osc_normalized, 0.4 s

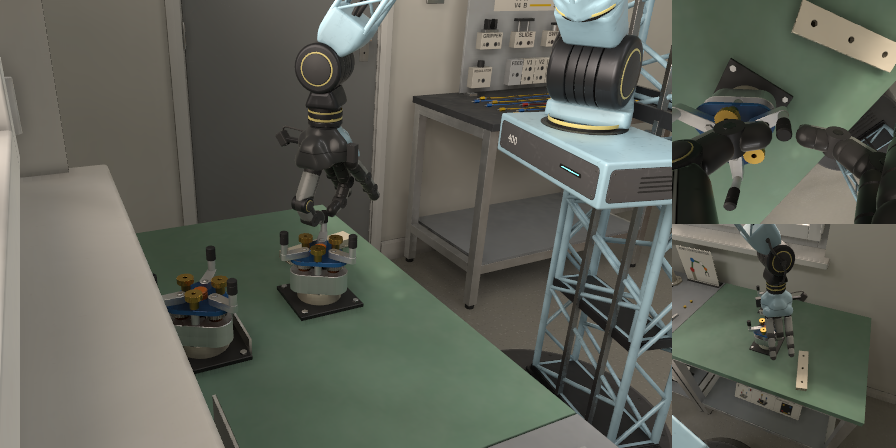R 575 15 133, -2 -3 -100, -73 -68 4, 21, tips 0 -23 158, 30 116 164, 0 21 160, -30 123 158. Base. Camera 792 1020 562, -21 -89 -40, -98 22 2

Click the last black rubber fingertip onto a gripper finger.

[0.001, 0.002, 0.061, 0.000, 0.000, 0.000, 0.57, 0.000, -0.045, 0.000, 0.000, 0.035, -0.034, 0.000, 0.046, 0.001, 0.000, 0.000, 0.000, 0.000, 0.000, 0.000]
